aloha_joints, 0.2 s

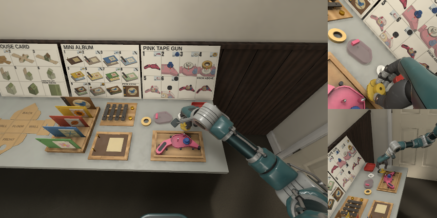R joints 25 39 -43 114 25 -72 37, 506 -105 87, -1 -1 -100, 97 23 -1, 16, tips 15 30 124, 24 61 125, 6 61 125, -10 42 56, -22 41 51. Torso joints 751. Base. Head 0 52. Camera 128 -4 685, 62 0 -79, 0 -100 0
[0.442, 0.685, -0.755, 1.982, 0.433, -1.259, 0.638, 0.16, 0.015, 0.030, 0.124, 0.024, 0.061, 0.125, 0.006, 0.061, 0.125, -0.010, 0.042, 0.056, -0.022, 0.041, 0.051, 0.751, 0.000, 0.000, 0.000, 0.000, 0.906]

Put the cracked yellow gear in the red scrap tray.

[0.523, 0.739, -0.750, 1.838, 0.662, -1.105, 0.381, 0.01, 0.016, 0.041, 0.122, 0.023, 0.055, 0.124, 0.006, 0.055, 0.123, -0.010, 0.042, 0.056, -0.022, 0.042, 0.050, 0.751, 0.000, 0.000, 0.000, 0.000, 0.906]
